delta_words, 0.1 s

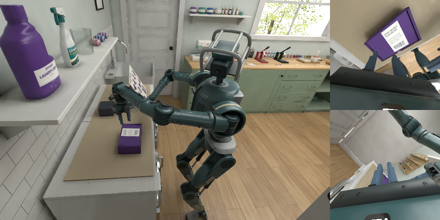R -51 662 912, 22 -7 -97, -40 -91 -2, 14. L -212 617 799, 8 99 -7, 71 -1 71, 40. Base. Camera 1671, 2 55 83, 100 -4 0

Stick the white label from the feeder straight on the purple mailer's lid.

R right 0 L up 5 near 2 tipnear 1 B500500500
